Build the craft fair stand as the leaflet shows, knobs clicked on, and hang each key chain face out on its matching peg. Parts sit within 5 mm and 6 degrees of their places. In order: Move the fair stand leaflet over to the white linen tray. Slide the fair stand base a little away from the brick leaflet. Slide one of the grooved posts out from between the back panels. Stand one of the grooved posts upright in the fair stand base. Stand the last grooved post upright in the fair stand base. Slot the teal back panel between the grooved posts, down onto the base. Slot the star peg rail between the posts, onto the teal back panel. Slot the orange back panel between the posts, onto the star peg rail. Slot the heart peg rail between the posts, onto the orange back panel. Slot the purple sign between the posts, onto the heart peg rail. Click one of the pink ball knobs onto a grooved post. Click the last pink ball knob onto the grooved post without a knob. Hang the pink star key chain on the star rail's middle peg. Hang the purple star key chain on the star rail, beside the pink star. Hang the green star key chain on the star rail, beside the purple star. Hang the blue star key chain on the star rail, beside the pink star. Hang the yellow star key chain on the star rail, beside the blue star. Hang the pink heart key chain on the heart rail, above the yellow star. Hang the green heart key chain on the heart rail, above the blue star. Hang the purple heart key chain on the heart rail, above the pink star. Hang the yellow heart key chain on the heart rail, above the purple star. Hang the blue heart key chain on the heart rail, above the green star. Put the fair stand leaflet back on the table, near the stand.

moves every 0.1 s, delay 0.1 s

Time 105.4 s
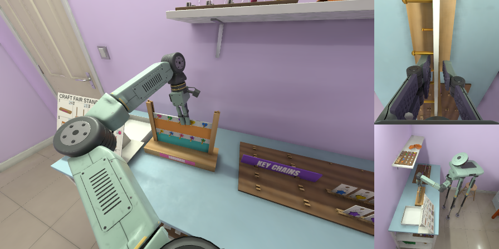C536 R500582373519598493532500595022e441553306 E503536

hold
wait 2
R500486500
R502474501
R511473504
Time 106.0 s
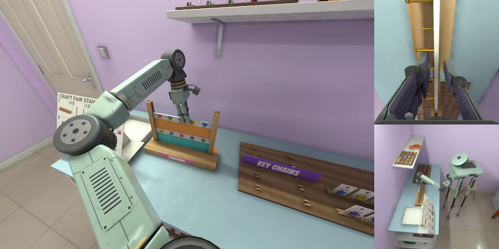C536 R500578373519598493532500595022e441552306 E503536

R522480509
R537490513
R550497515
R559503511
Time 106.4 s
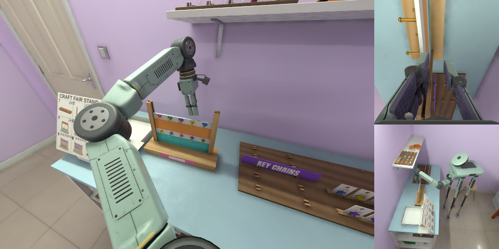C536 R515571378519598493532500595022e455546314 E503536

R561508504501501500500
R558513495
R557517488
R553521482
